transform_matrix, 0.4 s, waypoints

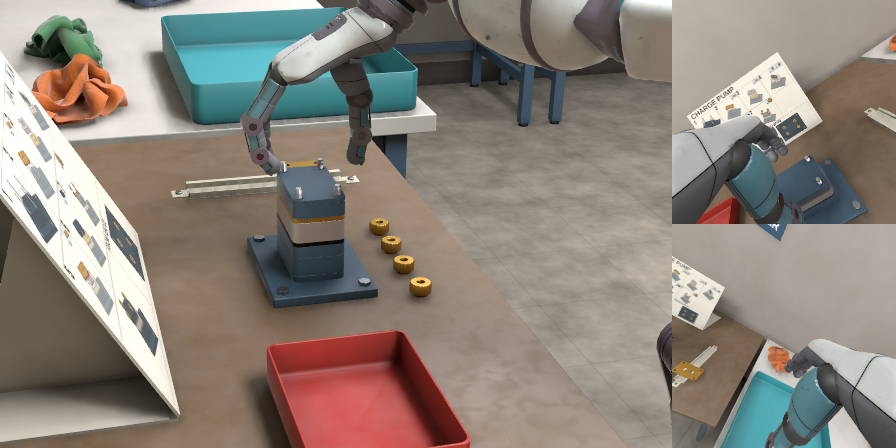R 545 -429 445, 0 0 -100, 100 0 0, 119, tips 21 -14 152, 30 130 154, 6 130 155. L 704 163 151, 2 0 -100, -99 -12 -2, 80, tips 21 -7 153, 33 -108 155, 9 -107 154. Camera 837 1342 585, -12 -91 -40, -99 13 1
right matrix: 0.001 1.000 0.003 0.545 1.000 -0.001 0.001 -0.429 0.001 0.003 -1.000 0.445; gripper: 0.119; thumb: 0.021 -0.014 0.152; index: 0.030 0.130 0.154; middle: 0.006 0.130 0.155
left matrix: 0.124 -0.992 0.018 0.704 -0.992 -0.124 0.001 0.163 0.001 -0.018 -1.000 0.151; gripper: 0.080; thumb: 0.021 -0.007 0.153; index: 0.033 -0.108 0.155; middle: 0.009 -0.107 0.154

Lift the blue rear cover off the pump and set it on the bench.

right matrix: 0.000 1.000 0.000 0.544 1.000 0.000 0.000 -0.429 0.000 0.000 -1.000 0.444
left matrix: 0.131 -0.991 0.011 0.704 -0.991 -0.131 0.001 0.163 0.001 -0.011 -1.000 0.150
